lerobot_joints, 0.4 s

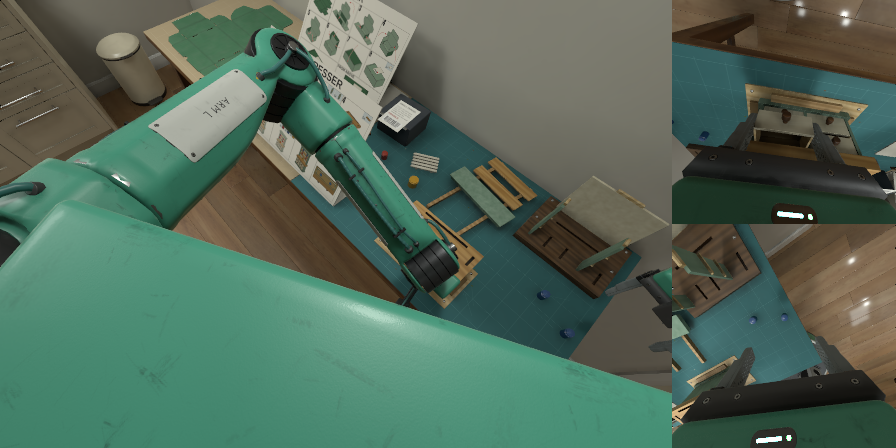R joints 69 89 -92 126 -105 71 -90, 381 -445 200, 1 0 -100, -77 -64 -1, 90. L joints 79 0 -123 109 42 -64 -82, 395 -109 87, 32 -19 -93, 51 86 0, 76. Torso joints 742. Base. Camera 115 17 752, 44 15 -88, 32 -95 0
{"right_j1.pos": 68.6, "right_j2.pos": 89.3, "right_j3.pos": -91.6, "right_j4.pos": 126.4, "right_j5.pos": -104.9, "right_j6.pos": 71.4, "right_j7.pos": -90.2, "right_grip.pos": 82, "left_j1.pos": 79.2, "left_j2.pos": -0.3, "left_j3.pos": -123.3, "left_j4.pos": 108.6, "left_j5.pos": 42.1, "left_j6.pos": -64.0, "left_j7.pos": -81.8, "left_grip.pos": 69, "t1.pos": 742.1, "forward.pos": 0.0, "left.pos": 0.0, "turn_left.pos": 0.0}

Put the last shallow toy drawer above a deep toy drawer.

{"right_j1.pos": 68.6, "right_j2.pos": 89.3, "right_j3.pos": -91.6, "right_j4.pos": 126.4, "right_j5.pos": -104.9, "right_j6.pos": 71.3, "right_j7.pos": -90.2, "right_grip.pos": 82, "left_j1.pos": 79.4, "left_j2.pos": -0.4, "left_j3.pos": -123.1, "left_j4.pos": 108.0, "left_j5.pos": 42.4, "left_j6.pos": -63.7, "left_j7.pos": -82.3, "left_grip.pos": 60, "t1.pos": 742.1, "forward.pos": 0.0, "left.pos": -0.1, "turn_left.pos": 0.0}
